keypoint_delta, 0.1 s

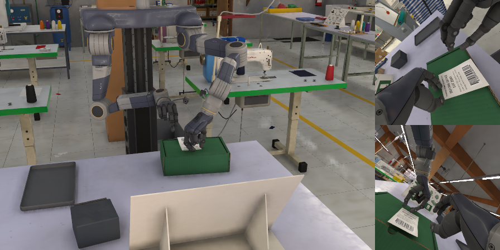R -57 588 1494, 14 65 -75, 12 -76 -64, 25, tips 15 26 124, 24 66 125, 7 66 125, -10 41 66, -21 39 59. L 36 636 1408, 13 99 5, 92 -14 38, 20, tips 15 -29 124, 24 -63 125, 6 -64 125, -10 -40 66, -21 -39 60. Base. Camera 732, 0 36 93, 100 0 0

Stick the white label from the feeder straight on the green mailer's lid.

R488494496503495498502502504t500501500i500499500m500500500r500500500l500500500 L500500501505500501496501497t500500500i500497501m500499500r499500500l501500500 B500500500
